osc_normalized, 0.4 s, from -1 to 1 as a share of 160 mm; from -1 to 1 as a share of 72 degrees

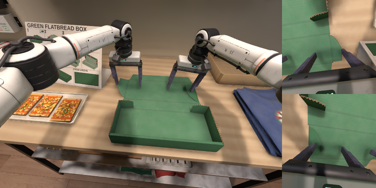R 642 -150 27, 7 13 -99, 0 99 14, 109. L 642 116 41, 7 -2 -100, -1 100 -2, 110. Base. Head 5 45. Camera 149 8 456, 71 6 -71, 9 -100 0

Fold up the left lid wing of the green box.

[0.000, 0.000, 0.000, 0.000, 0.000, 0.000, -0.69, 0.000, -0.085, 0.078, 0.000, 0.000, 0.000, -0.68, 0.000, 0.000, 0.000, 0.000, 0.000]
